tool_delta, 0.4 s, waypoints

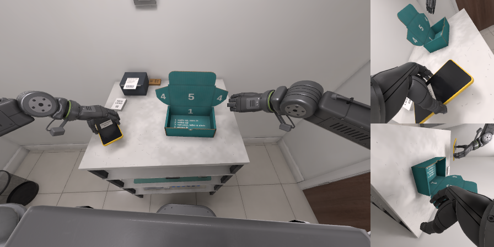R 213 379 356, 15 70 70, -98 17 4, 50, tips 13 8 104, 18 70 105, 3 71 105, -10 71 102, -23 72 92. L -303 433 298, 1 100 1, -82 1 -57, 69, tips 12 2 105, 18 -79 105, 3 -80 106, -10 -77 102, -24 -76 91. Base. Camera 1355, 0 81 59, 100 0 0

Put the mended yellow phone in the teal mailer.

R499500500500500500501t500500500i500500500m500500500r500500500l500500500 L548398465496498480485t501480501i500512501m500505500r500503501l500500500 B500500500
